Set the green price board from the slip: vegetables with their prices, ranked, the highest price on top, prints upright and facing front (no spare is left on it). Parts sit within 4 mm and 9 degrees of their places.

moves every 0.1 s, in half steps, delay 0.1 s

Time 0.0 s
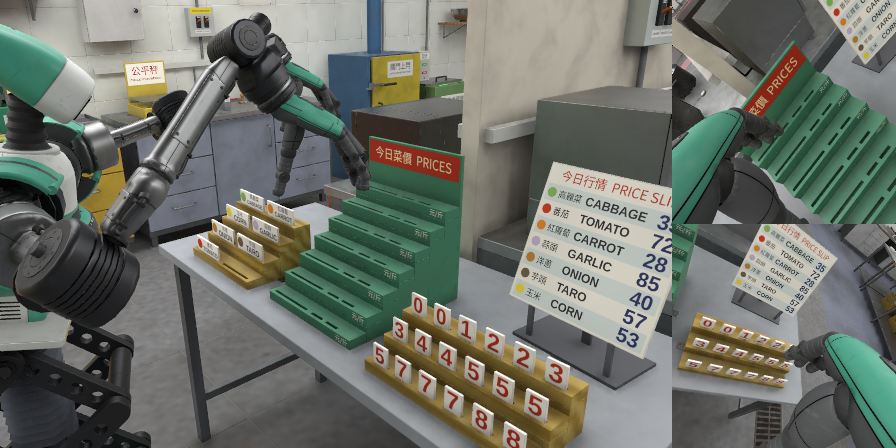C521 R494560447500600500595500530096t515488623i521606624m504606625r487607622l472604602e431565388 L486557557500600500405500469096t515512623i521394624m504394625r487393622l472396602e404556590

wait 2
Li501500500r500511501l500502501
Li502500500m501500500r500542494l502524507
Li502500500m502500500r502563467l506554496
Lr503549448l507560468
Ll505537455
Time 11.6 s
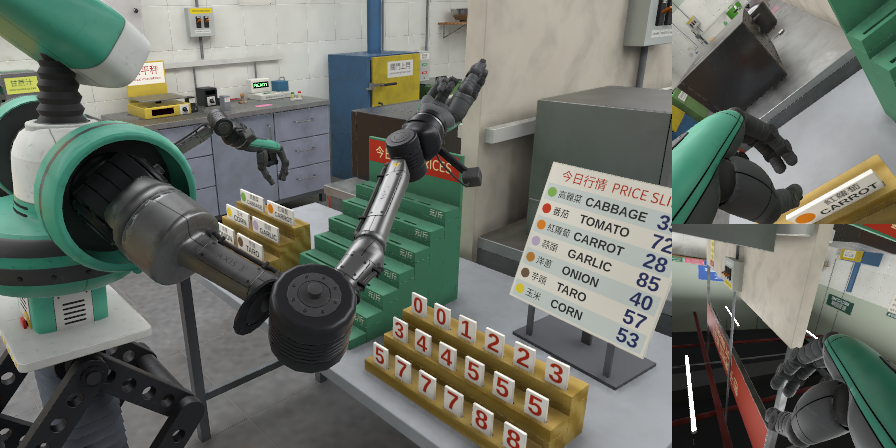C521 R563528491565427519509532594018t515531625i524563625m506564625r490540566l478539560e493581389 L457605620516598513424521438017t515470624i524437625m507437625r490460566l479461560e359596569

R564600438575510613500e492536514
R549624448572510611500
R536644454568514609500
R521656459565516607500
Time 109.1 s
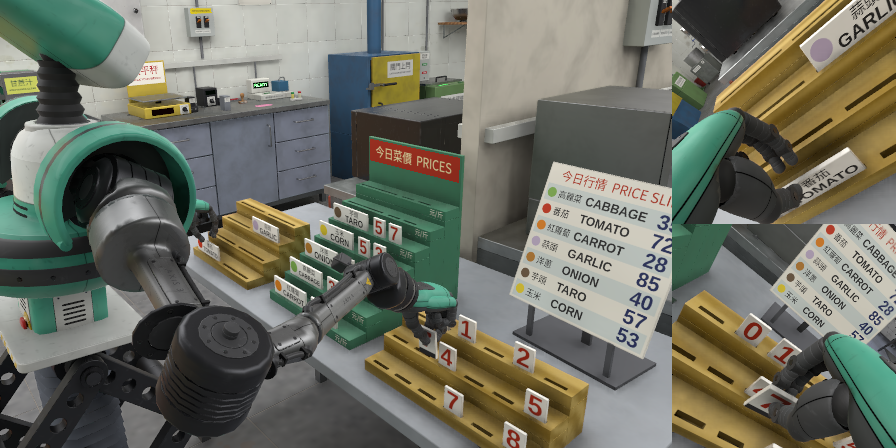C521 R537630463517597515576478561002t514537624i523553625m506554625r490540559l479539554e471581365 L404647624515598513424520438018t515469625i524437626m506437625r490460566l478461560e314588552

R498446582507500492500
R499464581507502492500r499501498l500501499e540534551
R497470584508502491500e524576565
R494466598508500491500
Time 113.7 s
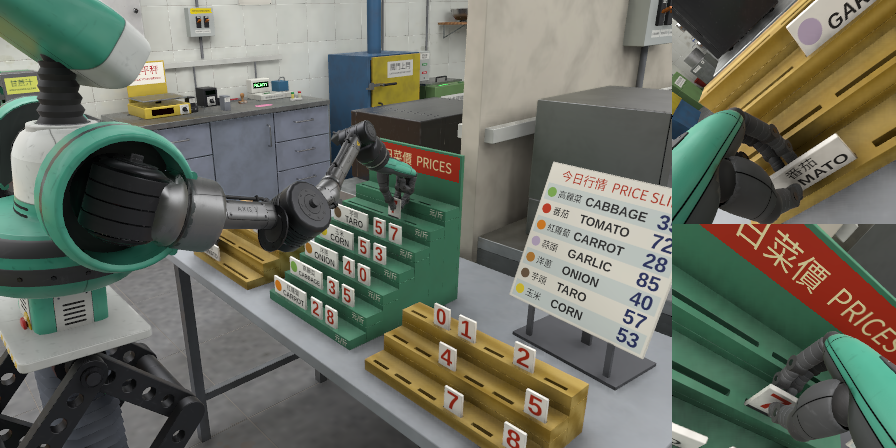C521 R533608569507599508581489557002t514537624i524553625m506555625r490543556l478542551e482580471 L404654625516598513424520438018t515469625i524437626m506437625r490460566l478461560e315591552

hold
R499498502
hold
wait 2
R500506500t501506498i499497499m500498499 Lt500494500i500507500m500505500
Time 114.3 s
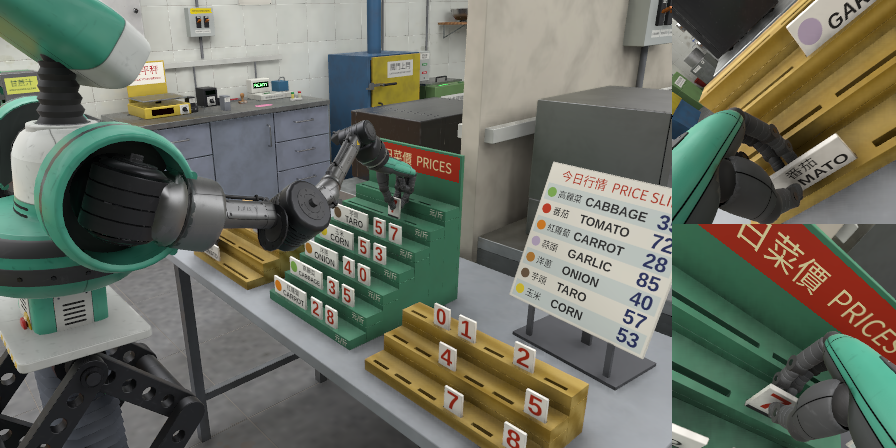C521 R533608569507599508581489557002t514537624i524553625m506555625r490543556l478542551e482580471 L404654625516598513424520438018t515469625i524437626m506437625r490460566l478461560e315591552

R500512500t501500500i500499500m500499500
R499512497t500499500i500501500m500501500 Lt500495500i500507499m500505500
R501506498t500499500i500502500m500502500 Lt500495500i500507499m500505500
Rt500498500i500502500m500503500 Lt500495500i500506500m500505500
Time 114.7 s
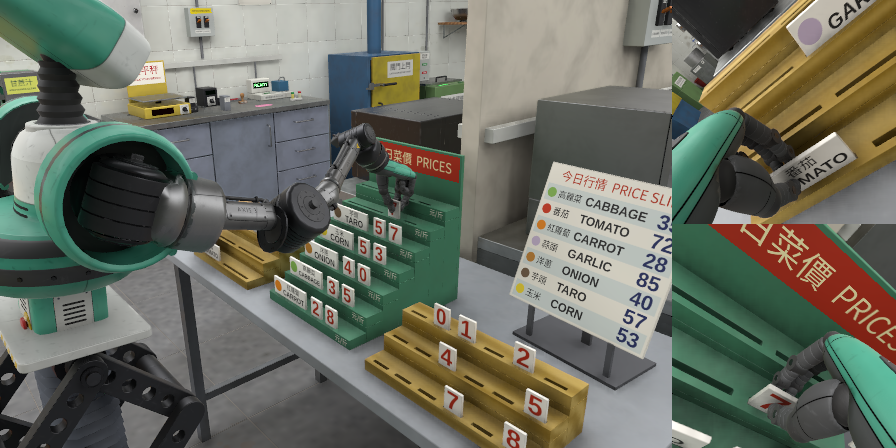C521 R533610569507599509581489557005t515535624i524554626m506556625r490543556l478542551e482581471 L404654625516598513424520438006t515464625i524444626m506442626r490460566l478461560e315591552

R500496500t500497500i500503500m500503500 Lt500500499i499500500m500505500
R498478499t500494500i500508500m500506500r500498504l500498503 Lt500496499i499503499m500501500
R501460494t500496500r500499503l500499503 L500498500t501491497i499505498m500502498r500500499l501500499
R512450468m500504500r500498507l501498506e525494473 L500480500t501486496i499507498m500503497r500500497l501500497
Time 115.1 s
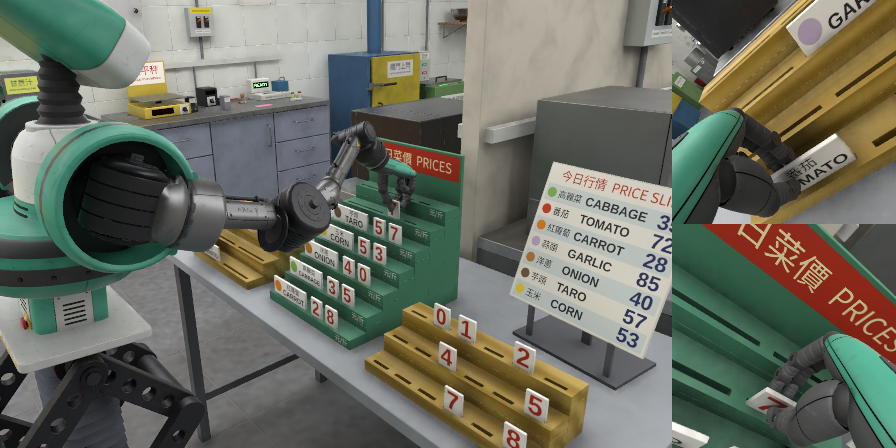C521 R533608569507599509581489557014t514531624i524560626m506561625r490542558l478541552e482580471 L404654625515598513424520438003t515464625i524446626m506445626r490460566l478461560e315591552

R523454437r500499504l501500503 L500458500t501486495i498508497m500505497
R532478410501500498500t501500500r500500504l500500503 L501432498r500500497l501500497
R537504397501498498500r500500502l500500502 L504414498t501487496r500500497l501499497
R539520393r500500502 L516400493r500500497
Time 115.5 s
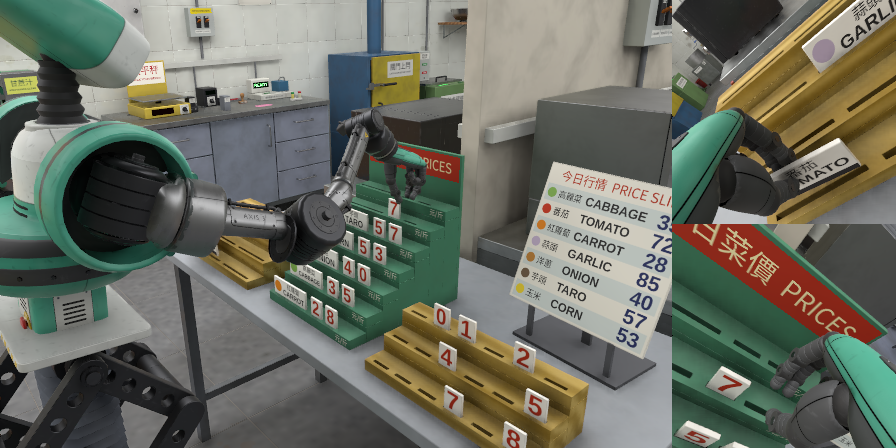C521 R538601555509599509581488557018t515530624i524563626m506563625r490541563l478540557e488582462 L404644625516598513424521438001t514462624i524447626m507445625r490460563l479461556e313588552

R538524395500498500500r500500502 L535396488
R538526395501498498500r500500502l501500501 L562410481499502502500t502487496i498506498r500500497l500500498
R537524397r500499501 L582428474500502504500e533446559
R534520411500498500500r500499501 L586450472
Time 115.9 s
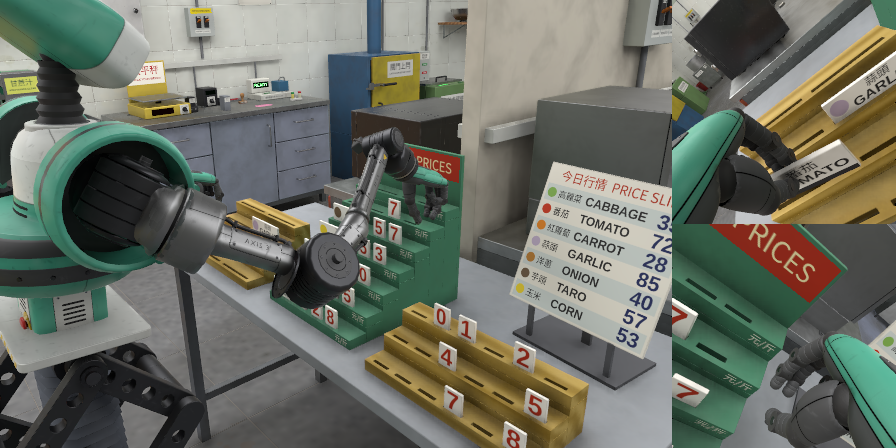C521 R546605534510599510580486558018t515530624i524563626m506563625r490541566l479540559e493592443 L414625622515598513423520439001t514462625i524447626m507445625r490460559l479460553e314583556

R528516424500498500500l500499501 L574468476r500499498l500499498e541466545
R524516431 L568476479500500500500e549522526
R526516423501500498500e501506427 L579472476499500502500e570564520
R532520410501500498500 L594466469r499498499l500499499
